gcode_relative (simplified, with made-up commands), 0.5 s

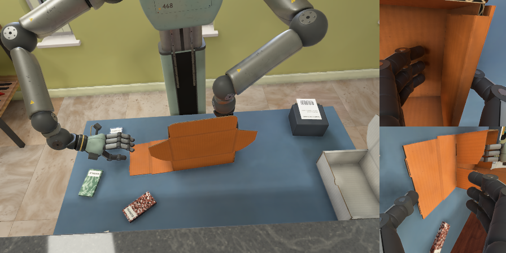R 432 -293 60, 2 85 -53, 1 53 85, 70, tips 0 -45 144, 23 43 147, 0 43 147, -23 43 147. L 443 97 24, 1 10 -100, 3 99 10, 50, tips 0 35 145, 23 -33 146, 0 -33 146, -23 -34 147. Base. Camera 1023 -93 858, -64 5 -77, 15 99 -6

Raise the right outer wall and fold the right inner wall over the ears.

T1 G91 G1 X0.4 Y-0.4 Z-6.0 A0.0 B0.0 C0.0 S70.5
T2 G91 G1 X0.0 Y0.0 Z0.0 A0.0 B0.0 C0.0 S58.5
